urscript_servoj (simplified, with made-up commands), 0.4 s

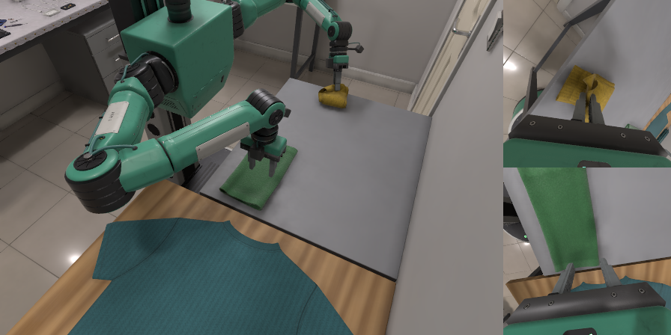R joints 107 58 -98 123 -79 91 -26, 470 -254 882, -1 0 -100, 100 0 -1, 50. L joints 101 79 -107 119 100 -56 67, 516 334 807, 26 -42 -87, 46 -74 49, 7. Torso joints 458. Base. Camera 710 -770 1531, -31 58 -75, 89 47 0
right: servoj([1.8690, 1.0120, -1.7071, 2.1406, -1.3704, 1.5893, -0.4497])
right: rq_move(139)
left: servoj([1.7651, 1.3837, -1.8651, 2.0769, 1.7431, -0.9794, 1.1749])
left: rq_move(238)
set_torso([0.458])
set_base([0.000, 0.000, 0.0000])

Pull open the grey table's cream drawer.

left: servoj([1.7565, 1.3909, -1.8660, 2.0736, 1.7485, -0.9673, 1.1594])
left: rq_move(206)
set_base([0.000, 0.000, 0.0001])
